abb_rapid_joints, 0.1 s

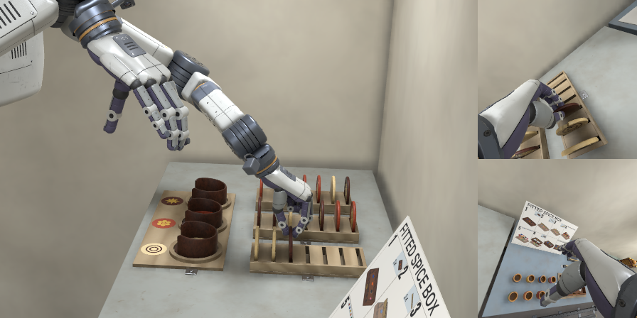R joints 74 46 -53 108 -124 95 -132, 587 -215 1217, 0 0 -100, 100 0 0, 96, tips 15 -12 123, 21 106 124, 4 106 125, -13 107 122, -28 104 102. L joints 47 38 -66 83 23 -67 73, 633 256 881, -1 0 -100, -92 -38 1, 2, tips 15 -38 124, 24 -55 125, 6 -55 126, -10 -40 63, -21 -40 57. Torso joints 819. Base. Camera 1105 -1005 1511, -40 85 -33, 90 44 2
T_ROB_R: MoveAbsJ [74.3,46.0,-52.8,107.6,-123.7,94.8,-131.6], vmax, fine, tool0;
T_ROB_R: g_MoveTo 96.0;
T_ROB_R: Set_thumb [15.0,-12.0,123.1];
T_ROB_R: Set_index [21.1,105.6,124.2];
T_ROB_R: Set_middle [4.0,106.3,125.3];
T_ROB_R: Set_ring [-12.5,106.7,121.6];
T_ROB_R: Set_little [-28.1,104.4,102.2];
T_ROB_L: MoveAbsJ [47.3,38.0,-66.1,82.9,22.9,-67.2,72.7], vmax, fine, tool0;
T_ROB_L: g_MoveTo 2.3;
T_ROB_L: Set_thumb [15.0,-37.7,124.2];
T_ROB_L: Set_index [24.0,-55.3,124.9];
T_ROB_L: Set_middle [6.1,-54.9,125.5];
T_ROB_L: Set_ring [-9.9,-40.4,63.2];
T_ROB_L: Set_little [-21.0,-39.7,56.5];
Set_torso [818.9];
Set_base [0.0,0.0,0.0];

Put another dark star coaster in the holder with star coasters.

T_ROB_R: MoveAbsJ [74.3,46.0,-52.8,107.7,-123.7,94.7,-131.6], vmax, fine, tool0;
T_ROB_L: MoveAbsJ [49.2,39.6,-65.1,86.9,25.1,-71.1,71.7], vmax, fine, tool0;
T_ROB_L: g_MoveTo 0.5;
T_ROB_L: Set_thumb [16.9,-53.2,118.6];
T_ROB_L: Set_index [22.8,-49.9,122.9];
T_ROB_L: Set_middle [5.5,-46.5,121.8];
T_ROB_L: Set_ring [-9.9,-40.4,60.9];
T_ROB_L: Set_little [-20.5,-39.7,54.6];
